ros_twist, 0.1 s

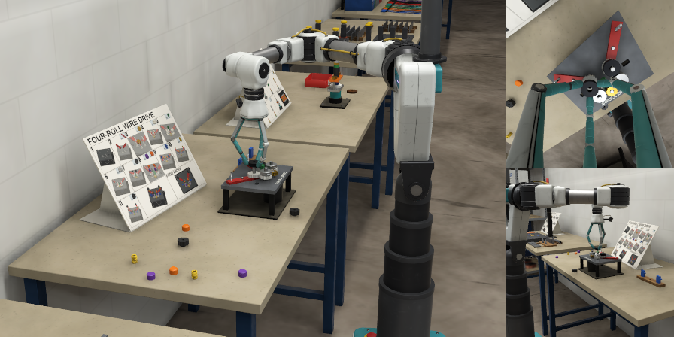R 471 -148 145, 1 0 -100, -99 -16 -1, 31, tips 0 -22 199, 19 11 199, -19 11 199. Base. Camera 264 1995 927, 9 -93 -35, -100 -10 -1

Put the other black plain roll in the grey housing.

twist: {linear: {x: 0.000, y: -0.003, z: -0.016}, angular: {x: 0.00, y: 0.00, z: 0.00}}
gripper: {position: 0.016}
thumb: {thumb_x: 0.000, thumb_y: 0.000, thumb_z: 0.000}
index: {index_x: 0.000, index_y: 0.000, index_z: 0.000}
middle: {middle_x: 0.000, middle_y: 0.000, middle_z: 0.000}
cmd_vel: {linear: {x: 0.000, y: 0.000}, angular: {z: 0.00}}
